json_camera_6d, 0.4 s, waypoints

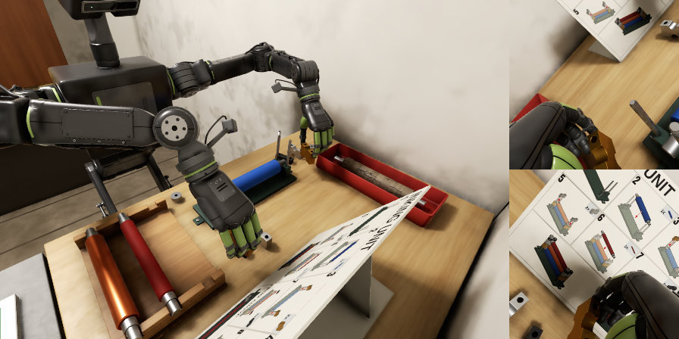R -38 125 474, -3 80 60, 78 39 -49, 49, tips 14 15 124, 21 88 125, 4 69 124, -12 73 122, -27 75 109. L 170 -69 771, -3 80 60, -41 -56 72, 50, tips 14 -13 125, 21 -86 125, 4 -69 124, -13 -72 122, -27 -74 109. Base. Camera 1321, 3 -80 -60
{"right": {"position": [-0.038, 0.125, 0.474], "rotation": [0.624, -0.453, 0.637, 0.781, 0.393, -0.485], "gripper": 0.049, "thumb": [0.014, 0.015, 0.124], "index": [0.021, 0.088, 0.125], "middle": [0.004, 0.069, 0.124], "ring": [-0.012, 0.073, 0.122], "little": [-0.027, 0.075, 0.109]}, "left": {"position": [0.170, -0.069, 0.771], "rotation": [-0.913, 0.223, -0.343, -0.408, -0.562, 0.720], "gripper": 0.050, "thumb": [0.014, -0.013, 0.125], "index": [0.021, -0.086, 0.125], "middle": [0.004, -0.069, 0.124], "ring": [-0.013, -0.072, 0.122], "little": [-0.027, -0.074, 0.109]}, "base": [0.000, 0.000, 0.000]}

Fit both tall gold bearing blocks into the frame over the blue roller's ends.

{"right": {"position": [-0.067, 0.041, 0.484], "rotation": [0.673, -0.426, 0.605, 0.739, 0.422, -0.525], "gripper": 0.034, "thumb": [0.017, 0.032, 0.122], "index": [0.020, 0.071, 0.124], "middle": [0.004, 0.070, 0.124], "ring": [-0.012, 0.074, 0.122], "little": [-0.027, 0.075, 0.109]}, "left": {"position": [0.156, -0.122, 0.727], "rotation": [-0.812, 0.333, -0.479, -0.583, -0.509, 0.634], "gripper": 0.035, "thumb": [0.017, -0.030, 0.122], "index": [0.021, -0.069, 0.124], "middle": [0.004, -0.069, 0.124], "ring": [-0.013, -0.072, 0.122], "little": [-0.027, -0.074, 0.109]}, "base": [0.000, 0.000, 0.000]}
